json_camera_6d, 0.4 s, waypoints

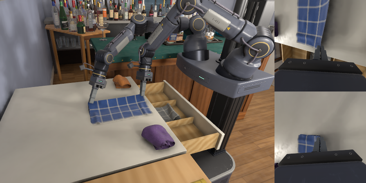R -227 45 879, -29 96 2, -46 -15 88, 2. L 27 12 963, -10 99 12, -38 -14 91, 2. Base. Camera 1301, 4 -87 -49
{"right": {"position": [-0.227, 0.045, 0.879], "rotation": [-0.841, -0.247, -0.482, -0.457, -0.154, 0.876], "gripper": 0.002}, "left": {"position": [0.027, 0.012, 0.963], "rotation": [-0.921, -0.046, -0.388, -0.378, -0.144, 0.914], "gripper": 0.002}, "base": [0.000, 0.000, 0.000]}

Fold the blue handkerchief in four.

{"right": {"position": [-0.233, 0.050, 0.901], "rotation": [-0.842, -0.244, -0.482, -0.464, -0.131, 0.876], "gripper": 0.000}, "left": {"position": [0.021, 0.016, 0.984], "rotation": [-0.919, -0.044, -0.391, -0.384, -0.117, 0.916], "gripper": 0.000}, "base": [0.000, 0.000, 0.000]}
